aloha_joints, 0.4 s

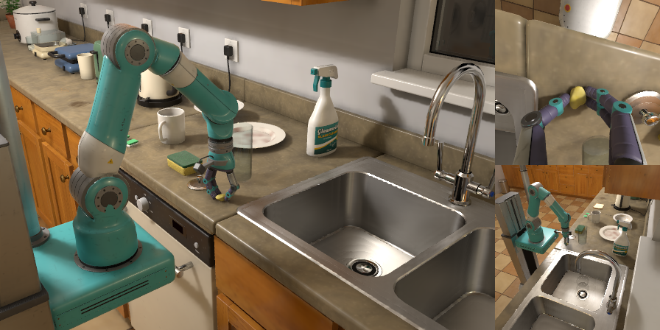R joints 4 12 124 -13 52 -123, 361 -18 184, 0 0 -100, -27 96 0, 20, tips 0 -17 122, 10 16 123, -10 18 123. Torso joints 524. Camera -276 -915 777, 57 71 -42, 78 -63 0
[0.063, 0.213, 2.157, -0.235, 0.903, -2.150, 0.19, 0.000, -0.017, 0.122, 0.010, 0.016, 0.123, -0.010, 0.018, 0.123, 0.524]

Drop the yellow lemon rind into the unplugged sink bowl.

[0.082, 0.182, 2.084, -0.272, 1.027, -2.210, 0.04, 0.000, -0.014, 0.121, 0.010, 0.014, 0.122, -0.010, 0.015, 0.122, 0.524]
